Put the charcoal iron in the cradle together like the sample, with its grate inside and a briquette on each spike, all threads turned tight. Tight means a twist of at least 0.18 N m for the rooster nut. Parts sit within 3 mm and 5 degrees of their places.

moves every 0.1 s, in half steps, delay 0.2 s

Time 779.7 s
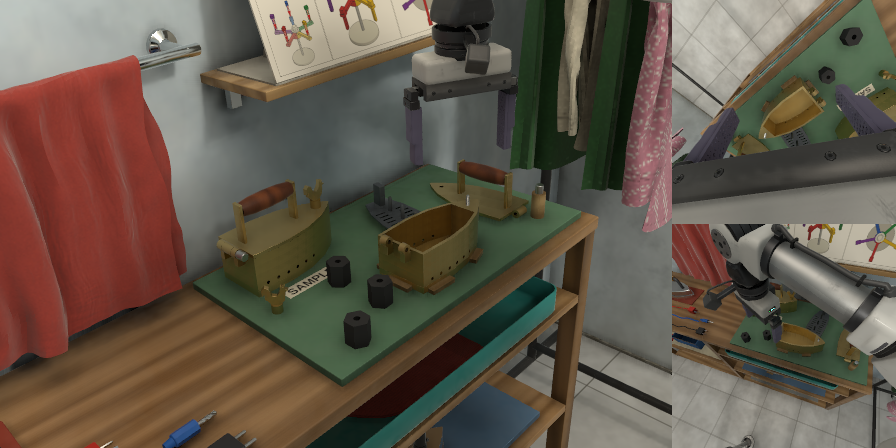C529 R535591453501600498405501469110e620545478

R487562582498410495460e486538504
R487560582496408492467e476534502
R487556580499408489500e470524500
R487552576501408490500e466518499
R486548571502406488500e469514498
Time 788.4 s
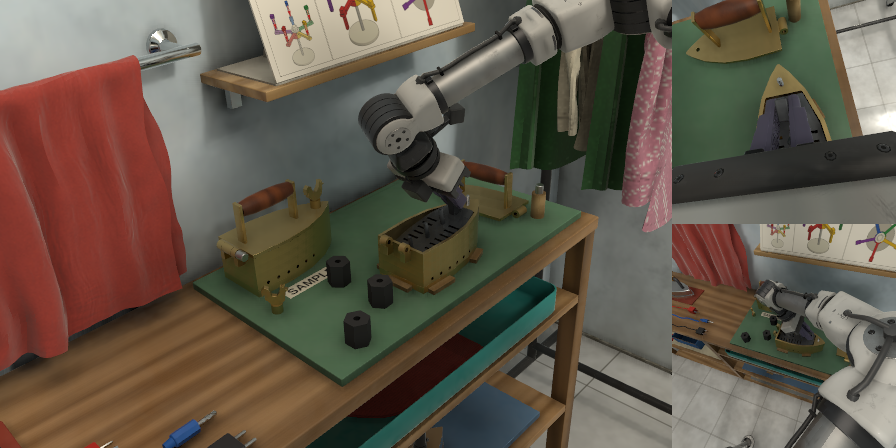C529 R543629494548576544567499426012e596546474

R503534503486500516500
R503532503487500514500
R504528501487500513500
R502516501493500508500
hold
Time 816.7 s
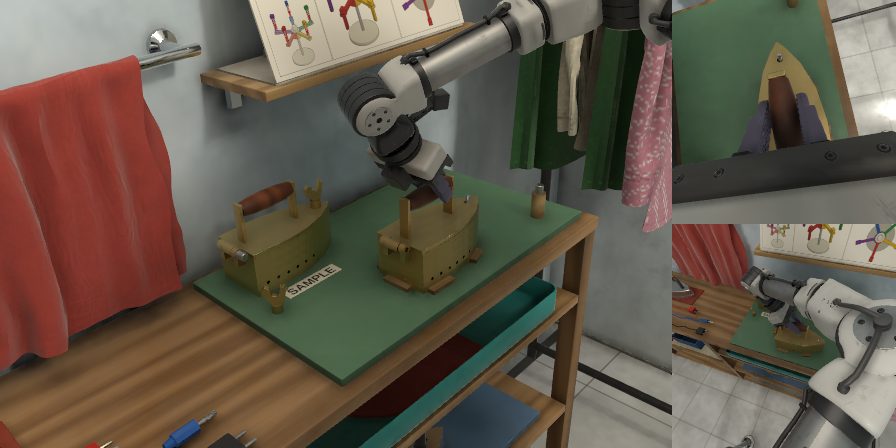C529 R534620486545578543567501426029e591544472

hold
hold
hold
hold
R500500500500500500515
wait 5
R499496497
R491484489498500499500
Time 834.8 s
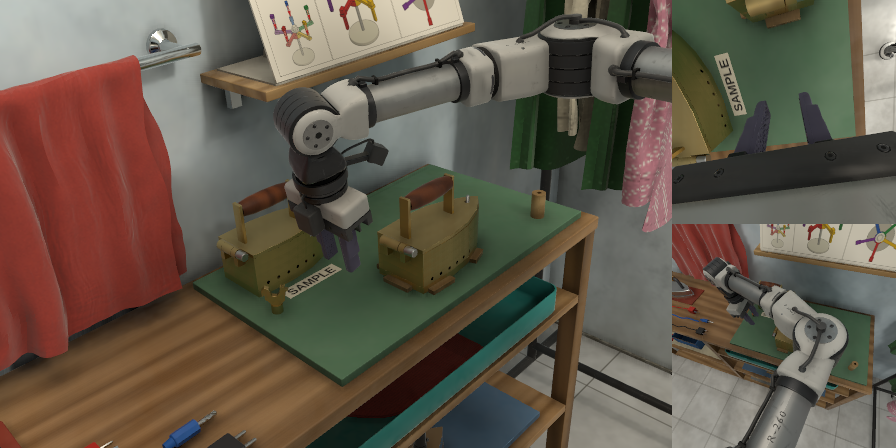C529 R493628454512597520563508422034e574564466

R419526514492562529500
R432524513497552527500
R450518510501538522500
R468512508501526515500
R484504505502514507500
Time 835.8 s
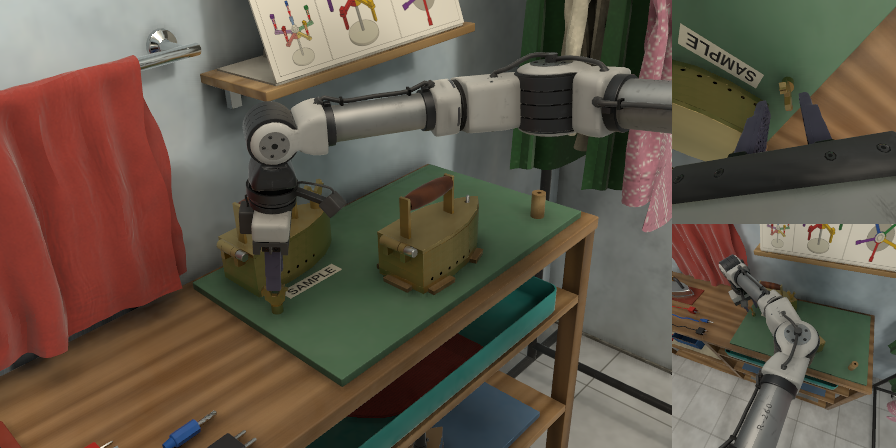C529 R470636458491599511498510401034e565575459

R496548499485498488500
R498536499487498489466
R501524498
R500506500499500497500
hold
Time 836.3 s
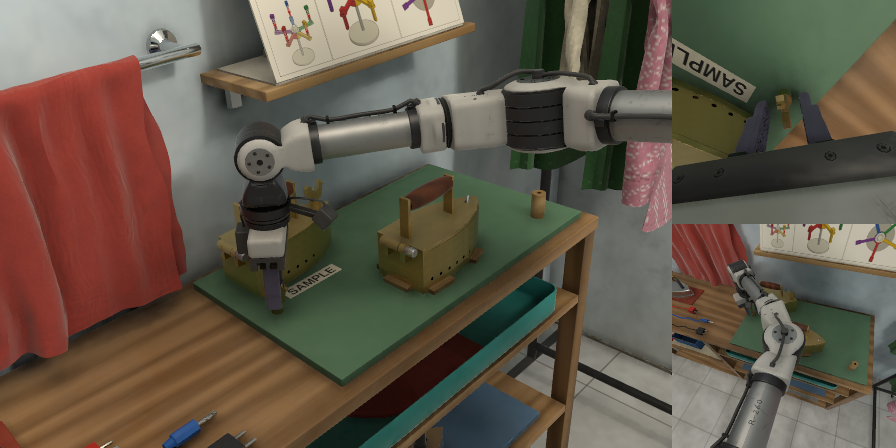C529 R470646458499600500500500400034e560578454

R499498502
hold
R501498498500498500500
R510488491504492499500
R524474485508482501500
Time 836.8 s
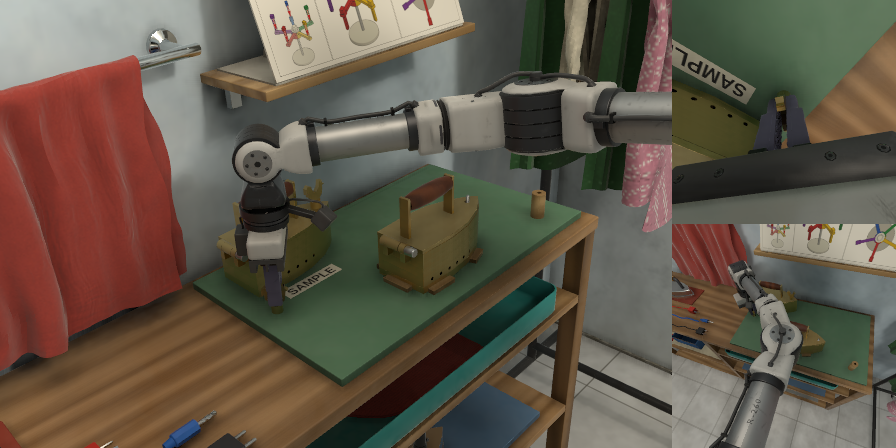C529 R470646458500600500500500400007e560578454

R548460495514472503500
R568450511516464503500e572468563
R577444535512464502500
R579440553508468501500
R579440565506472500500
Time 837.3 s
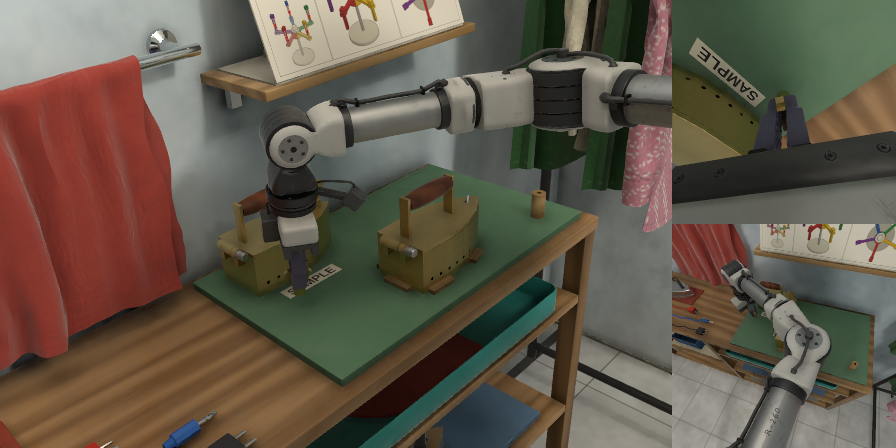C529 R481637458496599511522511403007e570574463

R577442571504476499500e589468541
R576446575500478500500e588472534
R576452575499478497500e583472529
R580458574497478497500
R583460573497476497500
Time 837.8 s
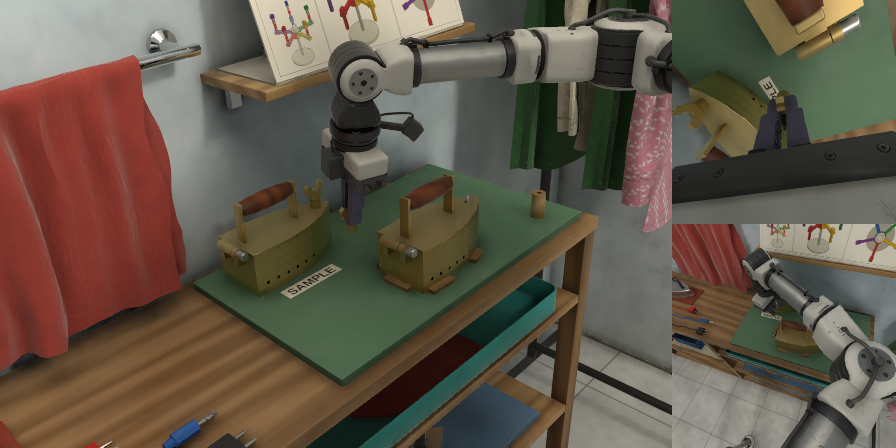C529 R502621476492599512544514412007e594566475

R585462572496476494500
R589472568494474494500e573484508
R594486564492470491500e576492505
R598498559492468491500
R586518544494468492500e561510500
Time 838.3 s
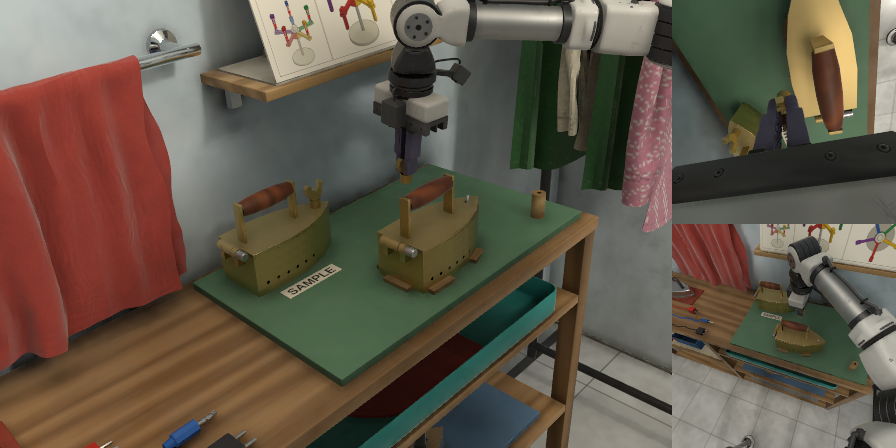C529 R525612495494600506564509424007e615562479

R570534530496470492500e549510498
R545538516498478495500
R525532507499486496500
R510520501
hold
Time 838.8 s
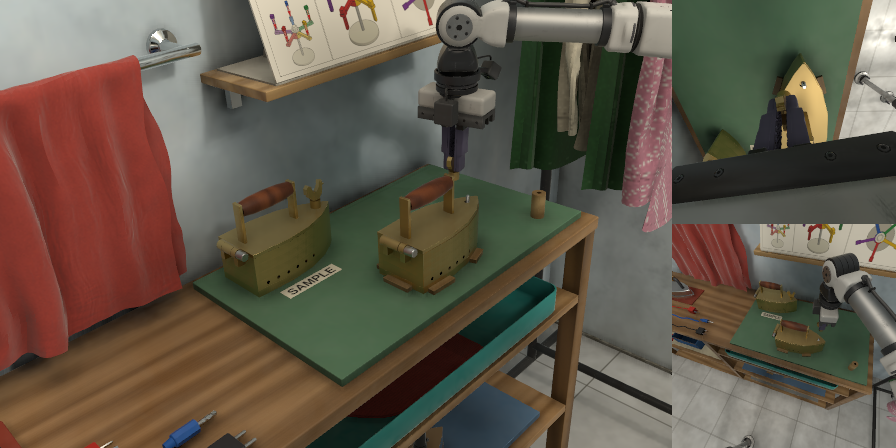C529 R543618503499600501581501441007e630565479

R498500499500500500500
hold
R500500500
R503502497
R506502494
R507502492
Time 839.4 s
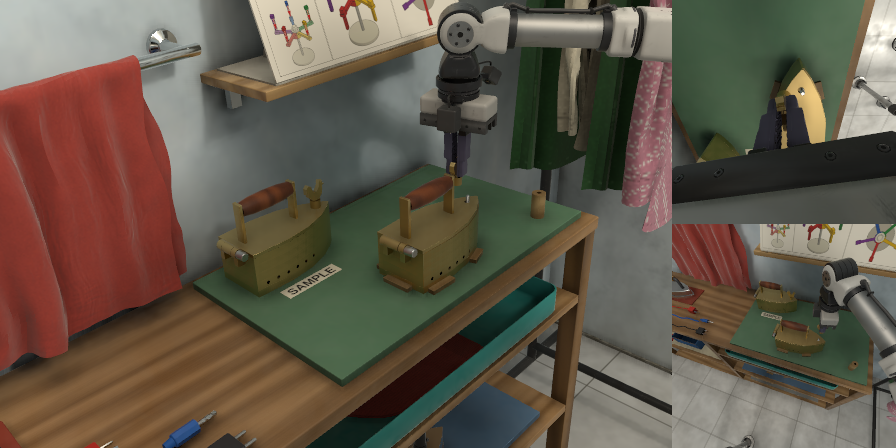C529 R544620503500600501582501443007e631566479

R507502492498500499500
R508502490
R508502490
R507502492
R506506494
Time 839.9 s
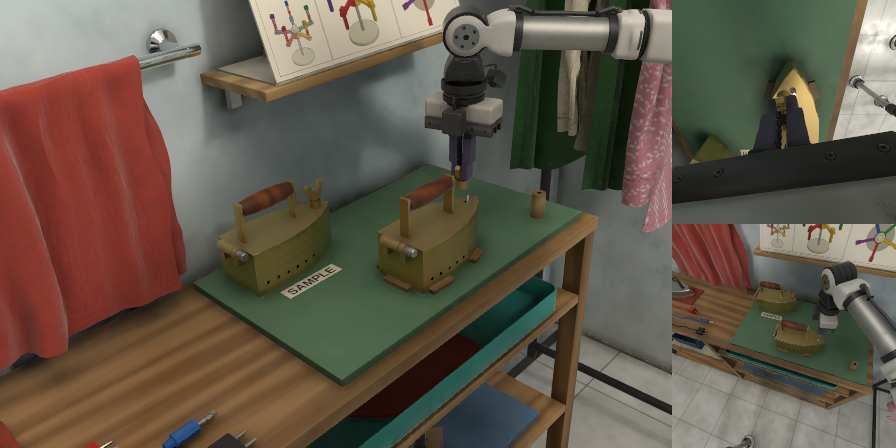C529 R546621501500600500583500444007e633566479

R504508493
R504508493499500502500
R504508495
R503510497
R503510499
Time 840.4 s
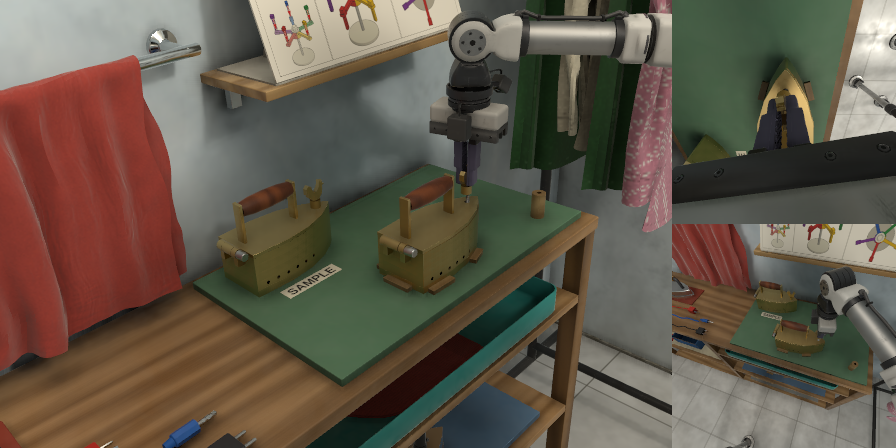C529 R547623499499600500582501443007e635568479

R500510500
R500512500
R500508500
hold
R500500500
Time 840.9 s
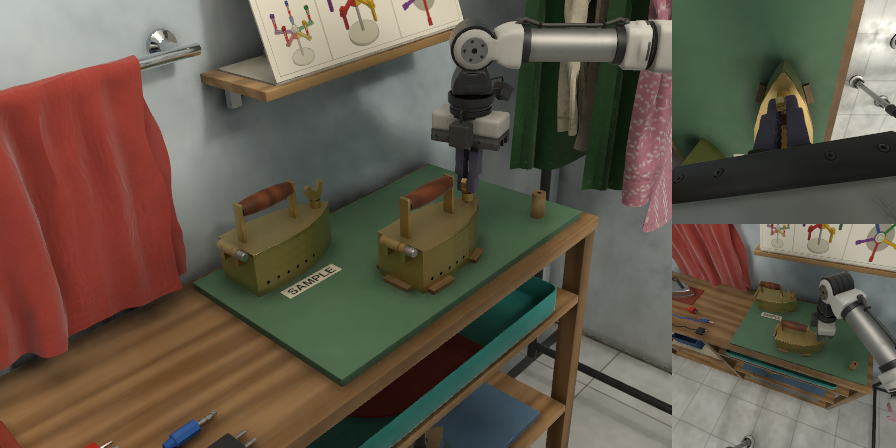C529 R548625499499600500582500443007e636570478

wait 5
R499500502500516500500
R499500502500532500500
R499500502500540500500
R499500502500538500534
R499500502502524501500
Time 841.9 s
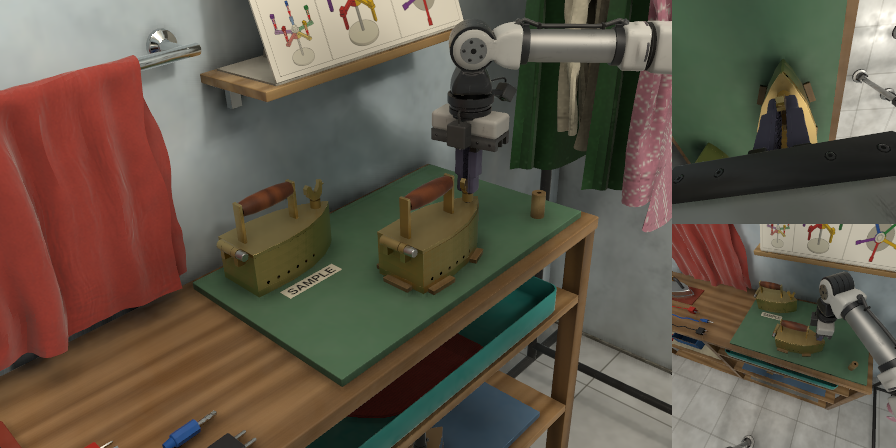C529 R548626499500600499576500435007e635570478

hold
hold
hold
hold
hold
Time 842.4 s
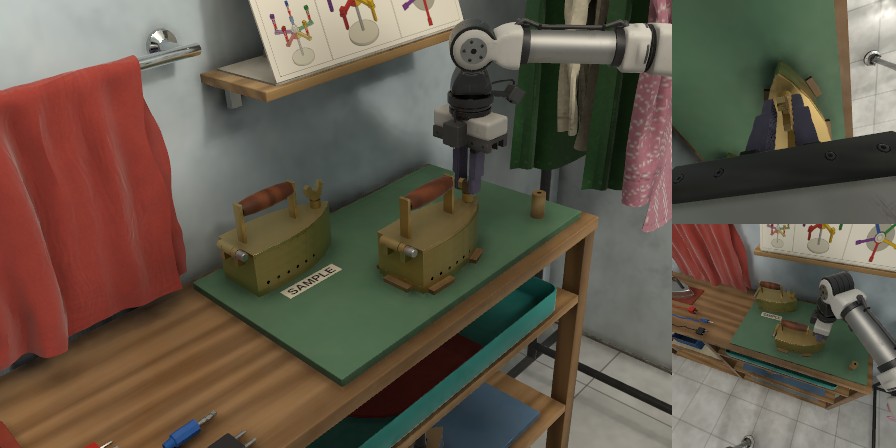C529 R548626499500600500563500422026e635571478

hold
R498500499500498500500
R484494497500488500500
R466490495501478498500
R459494496501474498500e460484505
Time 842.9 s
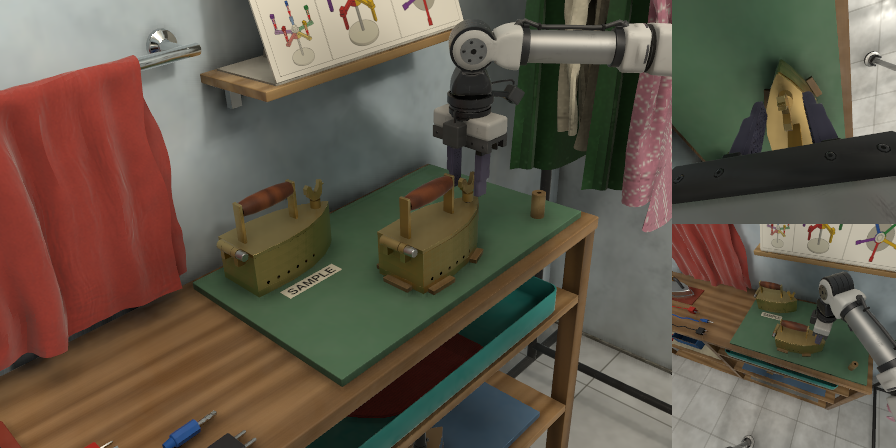C529 R547626499500600500564500423041e635571478

R460498501500474500500
R470500513500474500500
R477500524500476500500
R494500536500486500500
R510500539
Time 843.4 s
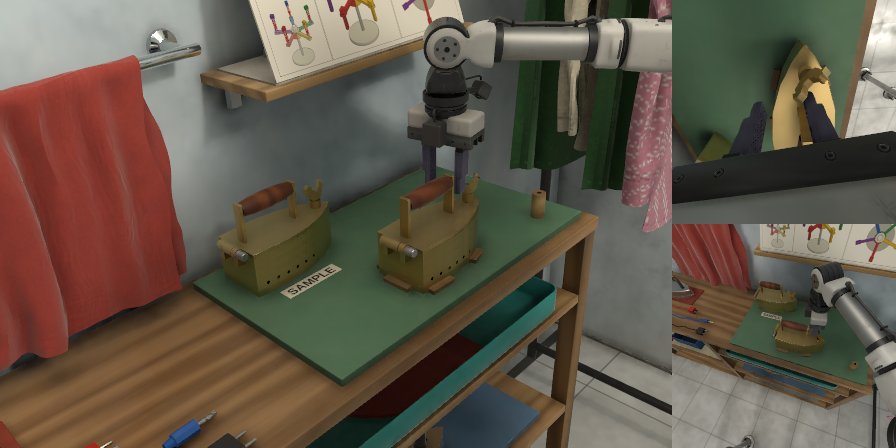C529 R539624499500600500579500438042e626568479

R526500534
R536500525
R537500509
R534500493
R525502477e533496496
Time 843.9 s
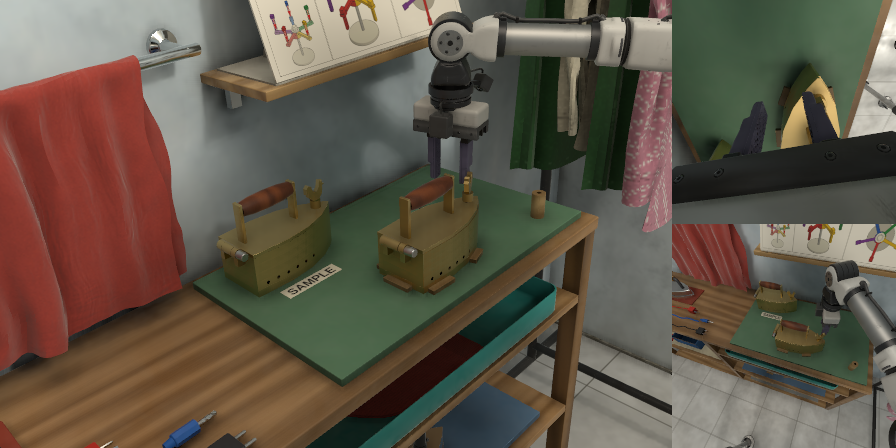C529 R543624508500600500582500443041e627569479

R515502467
R499500460
R484500461
R471500467
R463500479
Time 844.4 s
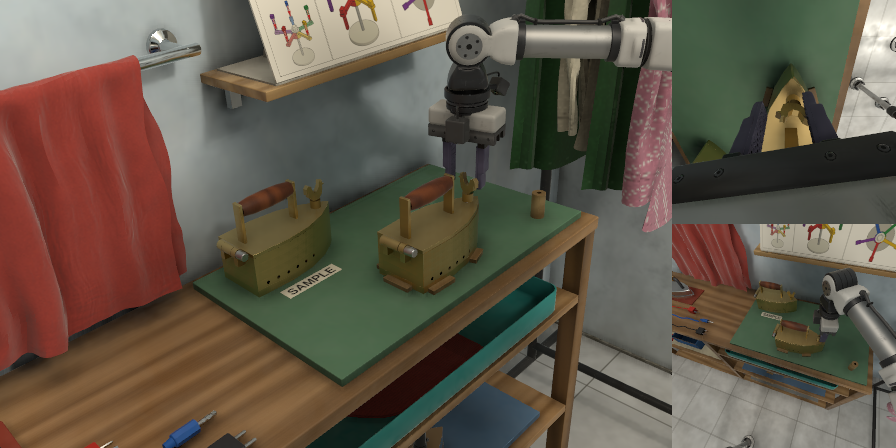C529 R547625501500600500582500443041e634569479

R463500496
R466500512
R476500526
R490500537
R505500540e500494500
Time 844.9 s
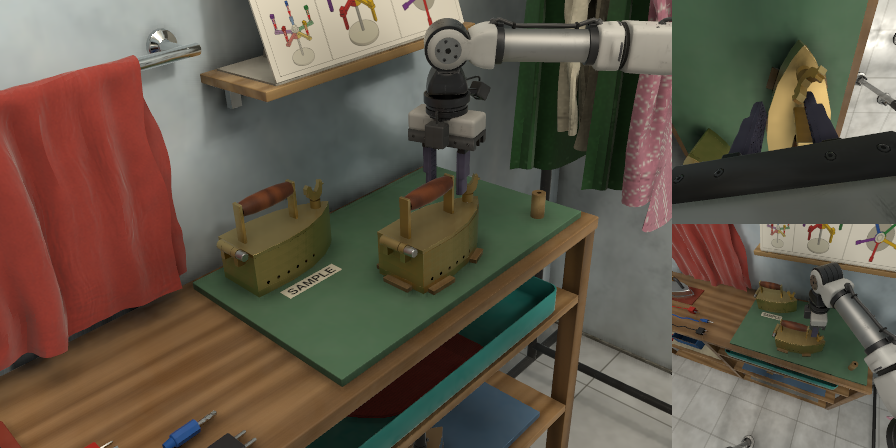C529 R538625499501600500582499443042e626569479

R521500539e513490500
R532500530
R537500517
R534500499
R530500485
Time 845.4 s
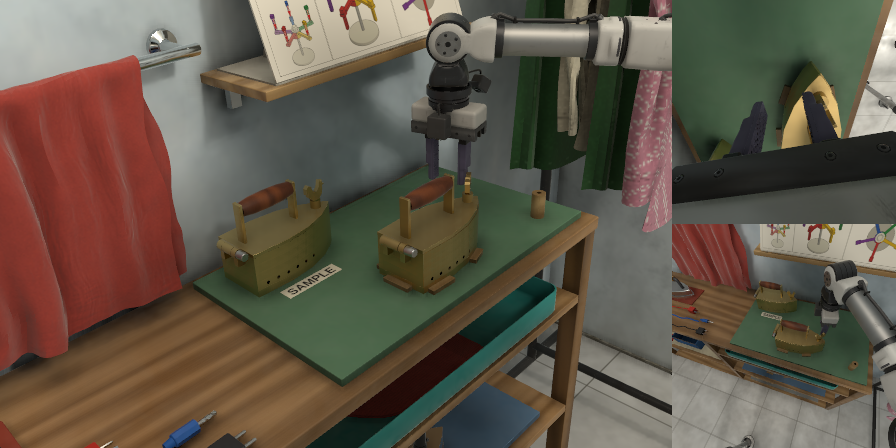C529 R542625508500600500582500443041e626568479

R520502471500498500500
R507502462
R491500459
R477500462
R465500473e473492504
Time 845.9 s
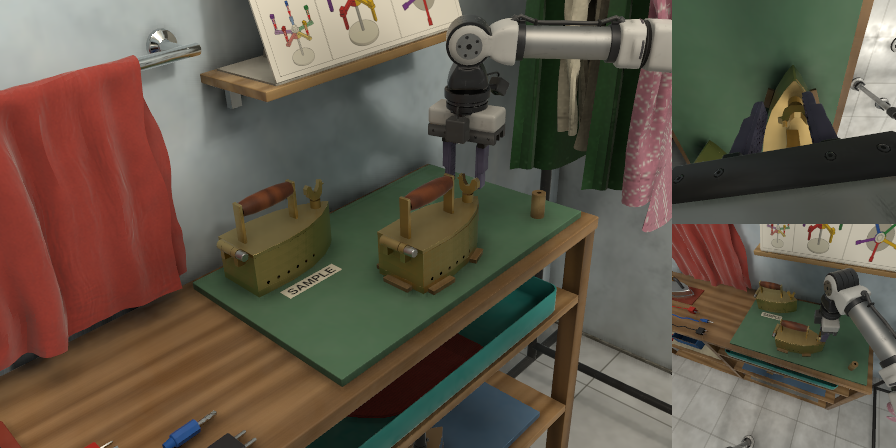C529 R547625502500600500583500444041e634569479

R462500487e467494504
R466500507e465498503
R470500519
R483500532
R499500540
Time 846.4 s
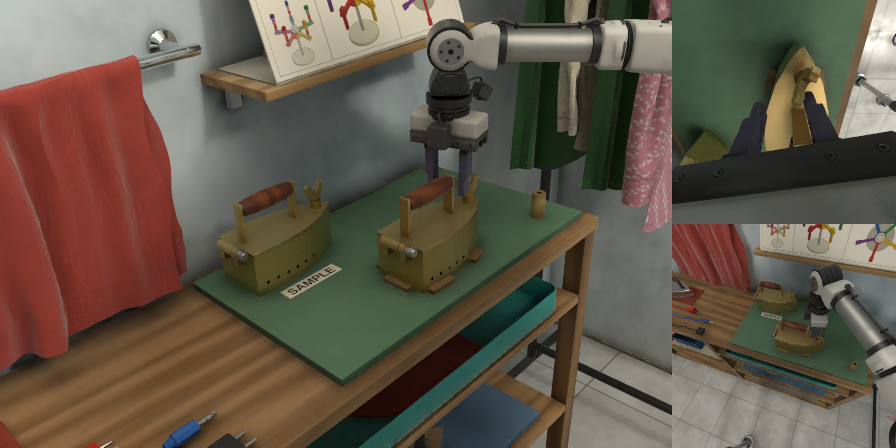C529 R539625498501600500583500444042e627569479

R516500539
R526500534
R535500522
R538500507
R533500490e535496497
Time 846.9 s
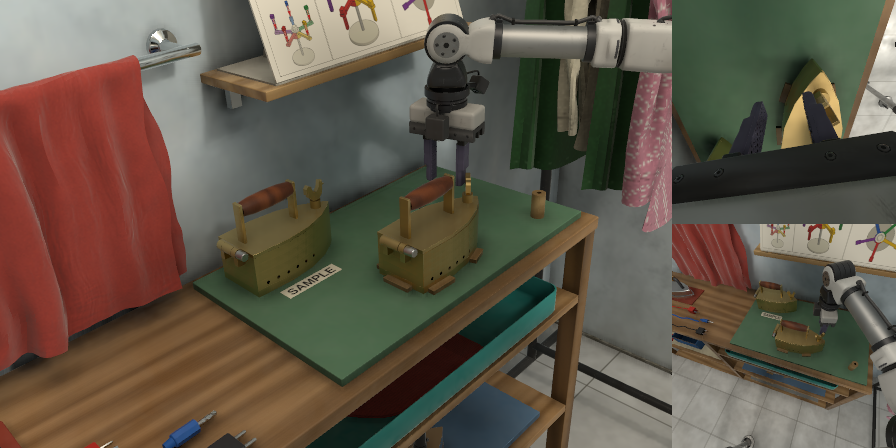C529 R541625507500600500583500444041e626569479

R525502477e528498497
R512502466e520496498
R499502460e509502499
R483500463
R469500466
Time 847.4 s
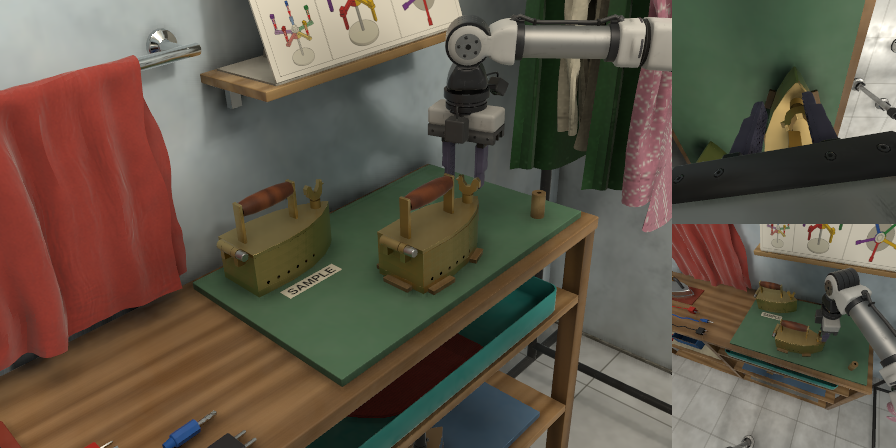C529 R547625503500600500583500444041e634569479

R462500481
R463500498
R468498514
R476498528
R493500538
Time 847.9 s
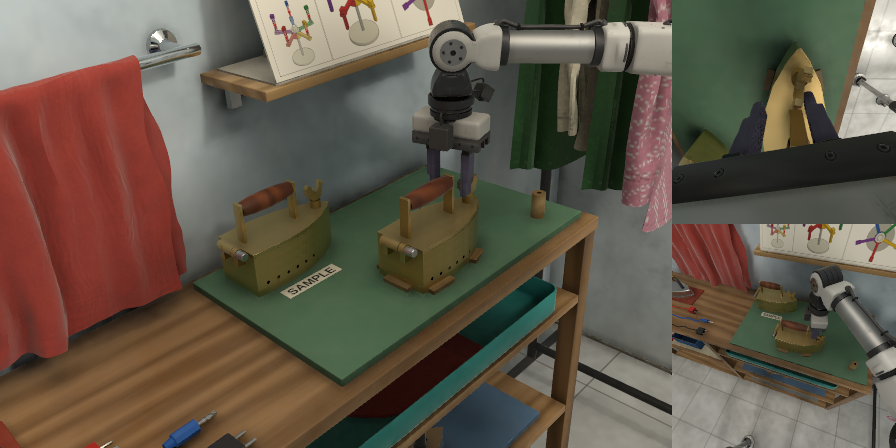C529 R539625498500600500583500444042e628570479

R507500541
R523500538e513494500
R533500528e528492499
R538500513
R535502497
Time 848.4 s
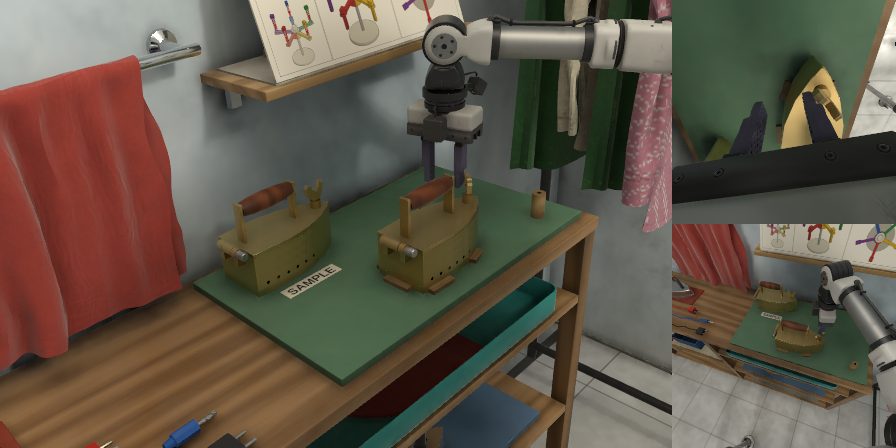C529 R540625507500600500583500444041e625569479

R527500482
R519502469
R503502461
R492502461
R497502472
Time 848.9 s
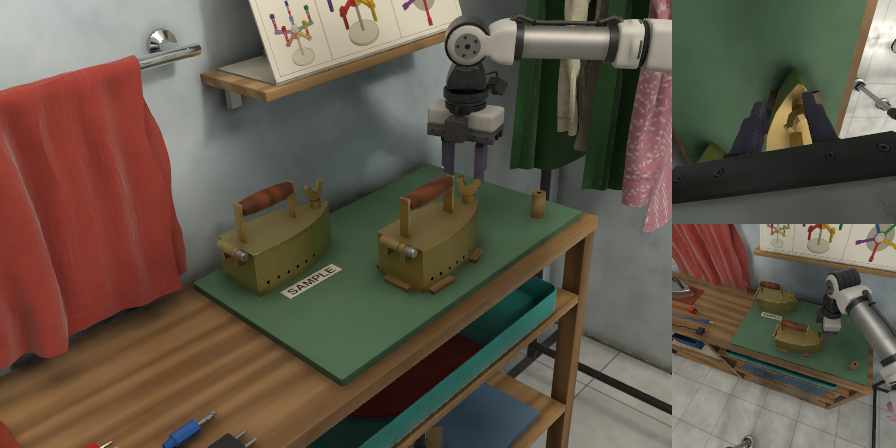C529 R547625503500600500583500444041e633569479

R508504488
hold
hold
R500500500
hold
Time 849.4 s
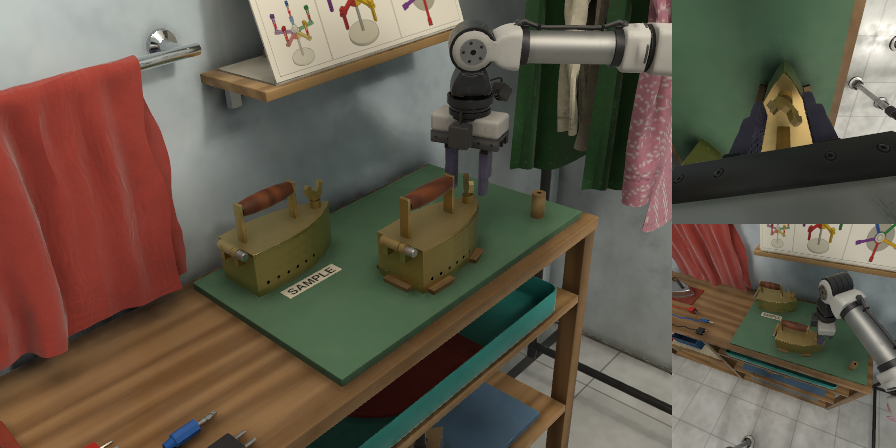C529 R548626499500600500583500444041e635571478

R500500500500500500460
R500500500
hold
hold
hold
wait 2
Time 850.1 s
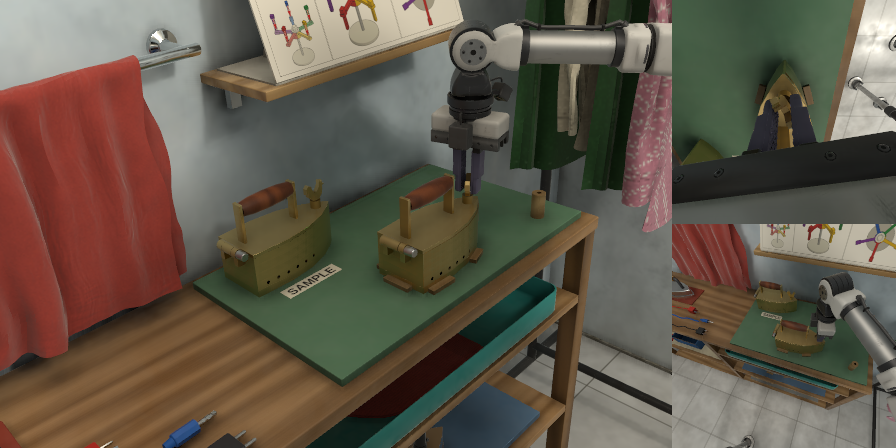C529 R548626499500600500583500444009e635571478

hold
R500500500500502500500
R500500500500512500500e497492501
R500500500500524500500
R499500502502530501500
R499500502502530501500
R499500502502520501500
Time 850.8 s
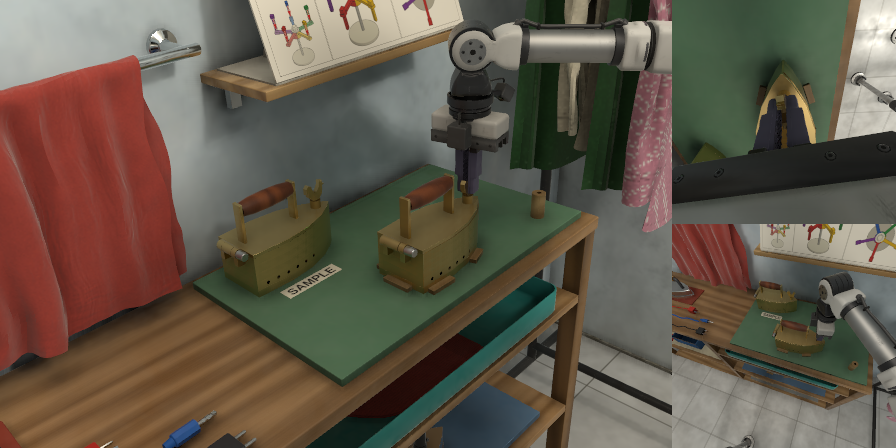C529 R548626499500600500578499437007e635570478

hold
hold
R500500500500504500523
hold
hold
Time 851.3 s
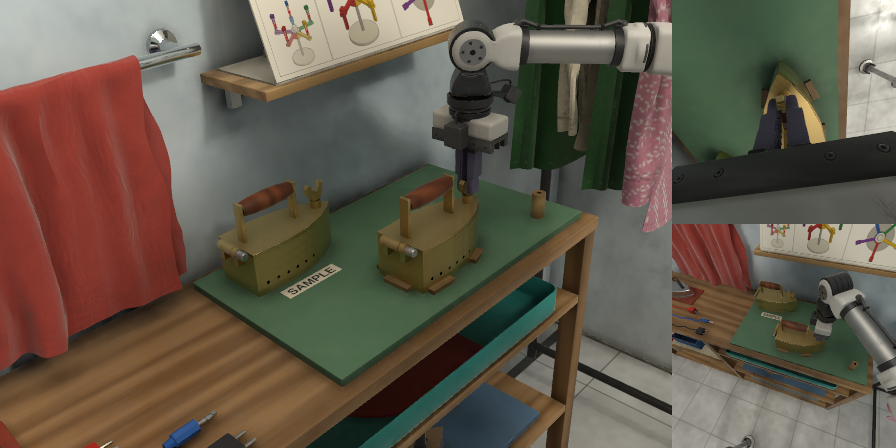C529 R548626499501600500569500427007e635570478

hold
hold
hold
R500496500
R500480500
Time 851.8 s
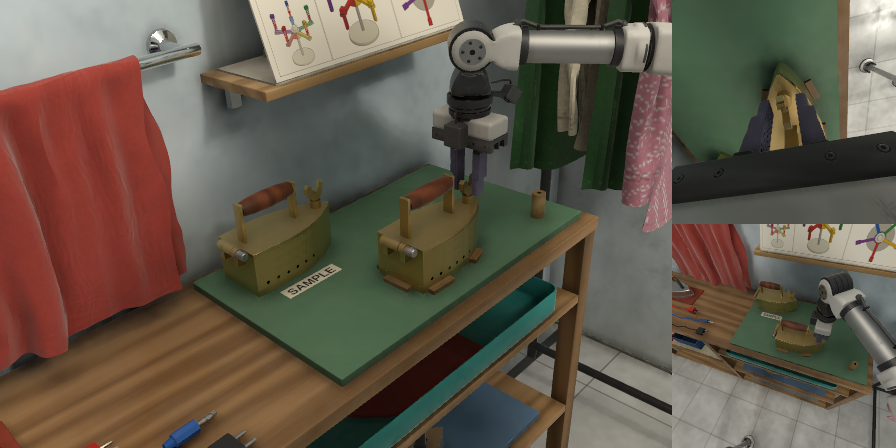C529 R548626499501600500568499426030e635570478

R501462498
R505448491
R514440484e515466499
R523440476e527466496
R527446469
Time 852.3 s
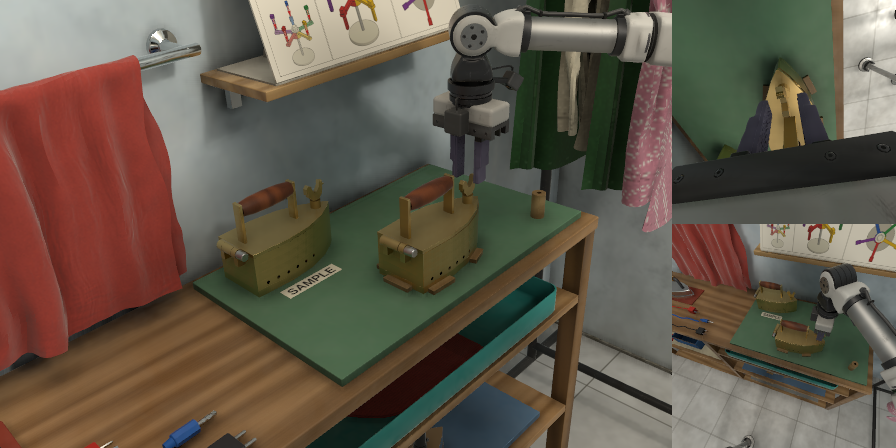C529 R548619498500600500568500426030e635567479

R524462472500498500500
R517476481
R510488491
hold
R500500500
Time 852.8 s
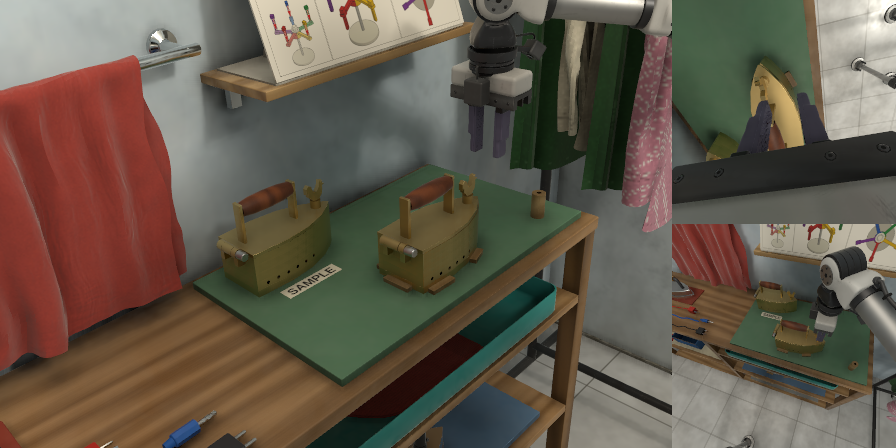C529 R554607492500600501568500427030e642561477

hold
hold
hold
hold
hold
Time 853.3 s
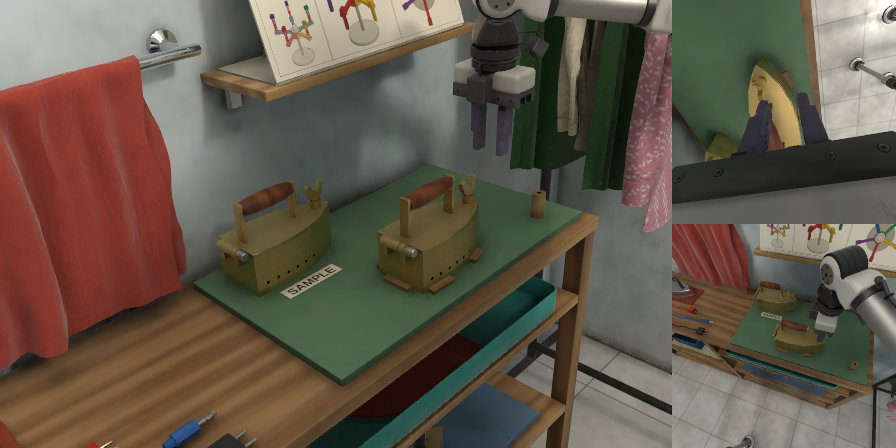C529 R554606491500600500568500427030e642561477

hold
hold
hold
hold
hold
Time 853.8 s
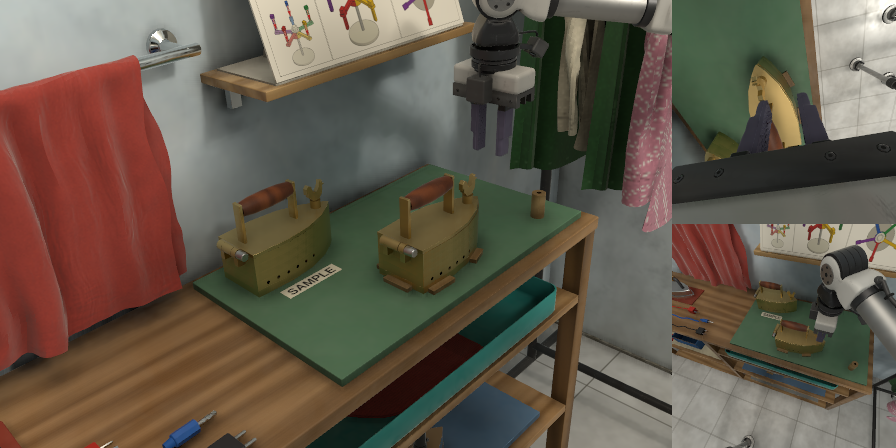C529 R554606491500600500568500427030e642561477

done
